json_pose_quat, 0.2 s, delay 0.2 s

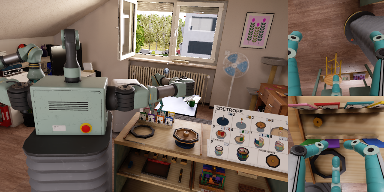R 488 -435 1000, 12 -2 -99, -80 -60 -8, 38, tips 0 -27 147, 23 13 146, -23 13 146. L 355 280 1162, 0 0 -100, 0 -100 0, 142, tips 0 82 147, 71 -41 147, -71 -41 147. Base. Camera -808 -203 1588, 93 -11 -34, -10 -99 6
{"right": {"position": [0.488, -0.435, 1.000], "rotation": [0.019, -0.893, 0.446, -0.056], "gripper": 0.038, "thumb": [0.000, -0.027, 0.147], "index": [0.023, 0.013, 0.146], "middle": [-0.023, 0.013, 0.146]}, "left": {"position": [0.355, 0.280, 1.162], "rotation": [0.000, 1.000, 0.000, -0.001], "gripper": 0.142, "thumb": [0.000, 0.082, 0.147], "index": [0.071, -0.041, 0.147], "middle": [-0.071, -0.041, 0.147]}, "base": [0.000, 0.000, 0.000]}

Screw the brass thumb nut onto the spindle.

{"right": {"position": [0.546, -0.395, 0.996], "rotation": [0.016, -0.944, 0.319, -0.080], "index": [0.023, 0.014, 0.146]}, "left": {"position": [0.356, 0.281, 1.161]}}
